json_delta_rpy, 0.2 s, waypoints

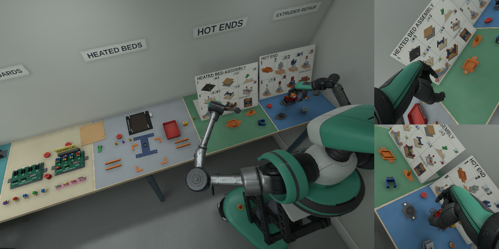R 465 -258 161, 0 0 -100, 90 45 0, 27, tips 15 17 124, 16 76 125, 6 43 73, -10 40 65, -21 39 59. L 487 251 178, 0 1 -100, -90 44 0, 28, tips 15 -17 124, 15 -75 125, 6 -43 74, -10 -40 66, -21 -39 60. Base. Camera -86 590 1061, 54 -15 -83, -31 -95 -3

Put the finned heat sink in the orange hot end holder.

{"right": {"position": {"x": -11.4, "y": -38.1, "z": -25.3}, "rotation": {"roll": 0.0, "pitch": 0.0, "yaw": 10.0}, "grip": 0.32, "thumb": {"thumb_x": -1.0, "thumb_y": -2.0, "thumb_z": 0.0}, "index": {"index_x": -0.4, "index_y": 2.4, "index_z": 0.3}, "middle": {"middle_x": 0.0, "middle_y": 0.8, "middle_z": 1.1}, "ring": {"ring_x": -0.1, "ring_y": 0.4, "ring_z": 1.0}, "little": {"little_x": -0.3, "little_y": -0.1, "little_z": 0.3}}, "left": {"position": {"x": -9.7, "y": 10.0, "z": -32.3}, "rotation": {"roll": 0.0, "pitch": 0.0, "yaw": -8.5}, "grip": 0.31, "thumb": {"thumb_x": 0.0, "thumb_y": 1.0, "thumb_z": 0.0}, "index": {"index_x": 0.0, "index_y": 1.0, "index_z": 0.0}, "middle": {"middle_x": 0.0, "middle_y": 0.0, "middle_z": -0.6}, "ring": {"ring_x": 0.1, "ring_y": -0.6, "ring_z": -0.2}, "little": {"little_x": 0.1, "little_y": -0.8, "little_z": 0.2}}}
